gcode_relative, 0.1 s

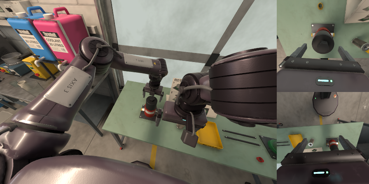R 299 -75 1265, 0 0 -100, 0 100 0, 110. L 566 27 1081, 0 0 -100, -10 -100 0, 110. Base. Camera 133 19 1614, 65 17 -74, 25 -97 0

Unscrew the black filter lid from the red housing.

T2 G91 G1 X0.1 Y-0.2 Z-12.5 A0.1 B-0.2 C-7.8 S110.0
